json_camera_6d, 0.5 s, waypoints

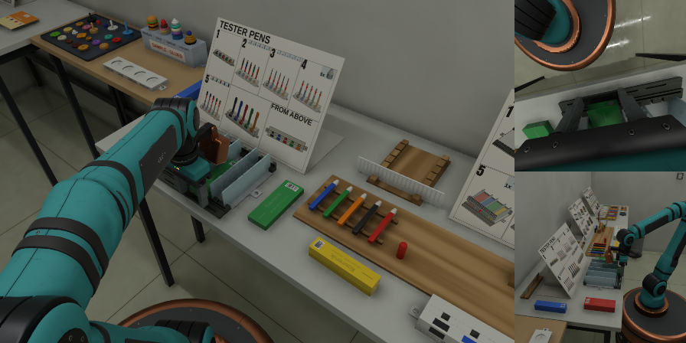R -153 56 977, 5 73 68, -76 -42 50, 62. Base. Camera 734, -5 -73 -68
{"arm": {"position": [-0.153, 0.056, 0.977], "rotation": [-0.651, 0.546, -0.528, -0.758, -0.416, 0.503], "gripper": 0.062}, "base": [0.000, 0.000, 0.000]}

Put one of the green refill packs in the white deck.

{"arm": {"position": [-0.157, 0.059, 0.974], "rotation": [-0.650, 0.544, -0.530, -0.758, -0.416, 0.503], "gripper": 0.022}, "base": [0.000, 0.000, 0.000]}
